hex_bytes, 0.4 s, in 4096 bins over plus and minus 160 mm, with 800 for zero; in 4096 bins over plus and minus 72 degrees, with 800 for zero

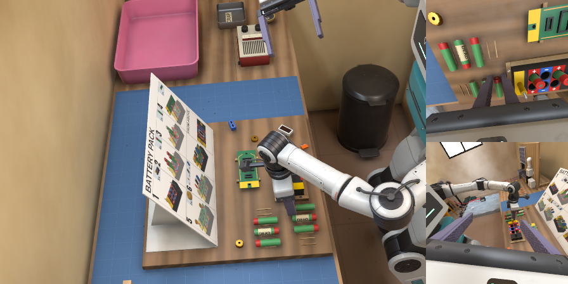R 136 902 1134, 13 41 -90, -91 42 6, 128. L 102 1223 833, 18 98 1, -3 0 100, 25. Base. Camera 1266, -7 75 66, 100 9 0

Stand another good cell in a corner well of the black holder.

80080080080080080000080680182D800800800FFF800800800
